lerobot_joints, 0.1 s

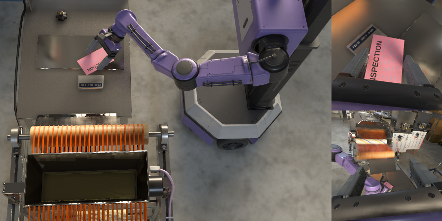R joints 140 67 53 105 8 -44 104, 541 -154 1040, 36 91 -18, 90 -29 33, 94. L joints 74 4 87 61 4 98 68, 671 54 642, 59 37 -72, 52 -85 0, 76. Torso joints 529. Camera 586 917 2195, -11 -38 -92, -99 6 9
{"right_j1.pos": 140.1, "right_j2.pos": 66.5, "right_j3.pos": 52.7, "right_j4.pos": 105.1, "right_j5.pos": 8.2, "right_j6.pos": -44.4, "right_j7.pos": 103.7, "right_grip.pos": 100, "left_j1.pos": 74.4, "left_j2.pos": 4.5, "left_j3.pos": 86.6, "left_j4.pos": 60.7, "left_j5.pos": 4.0, "left_j6.pos": 97.8, "left_j7.pos": 67.6, "left_grip.pos": 81, "t1.pos": 529.3}

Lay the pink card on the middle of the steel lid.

{"right_j1.pos": 140.1, "right_j2.pos": 66.5, "right_j3.pos": 52.7, "right_j4.pos": 105.1, "right_j5.pos": 8.2, "right_j6.pos": -44.4, "right_j7.pos": 103.7, "right_grip.pos": 100, "left_j1.pos": 72.8, "left_j2.pos": 3.6, "left_j3.pos": 89.1, "left_j4.pos": 57.4, "left_j5.pos": 6.6, "left_j6.pos": 85.7, "left_j7.pos": 62.0, "left_grip.pos": 80, "t1.pos": 529.3}
